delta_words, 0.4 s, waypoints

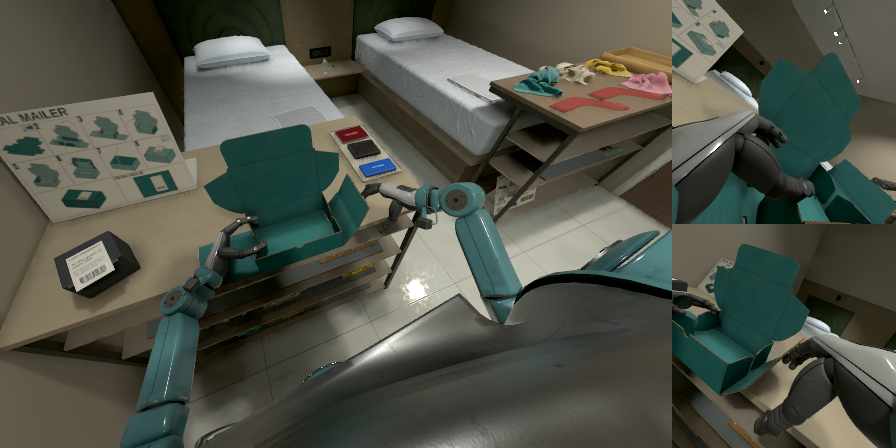R 97 467 383, -46 89 0, -52 -27 81, 86, tips 15 -4 124, 21 98 125, 4 97 125. L -205 485 331, 90 3 43, 42 13 -90, 68, tips 22 -6 125, 21 -90 126, 7 -89 125. Base. Head -27 53. Camera 562, 0 80 60, 100 0 0

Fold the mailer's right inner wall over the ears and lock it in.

R left 31 up 13 away 10 tipaway 14 ccw 8 tipright 7t500500500i500500501m500500500 L left 1 down 9 near 1 tipnear 1 open 3t493503500i500501500m497499500 B500500500
